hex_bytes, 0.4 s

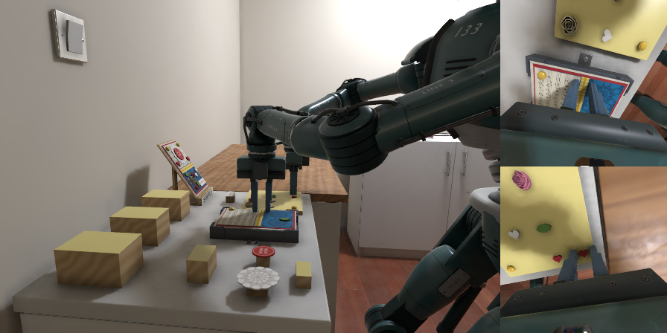R 132 267 988, 0 100 0, 13 0 99, 25. L 27 249 764, 0 100 0, 99 0 -13, 19. Base. Camera 291, 0 19 98, 100 0 0

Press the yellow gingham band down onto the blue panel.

800800800800800800E627FB7FF7BA800800800D32800800800
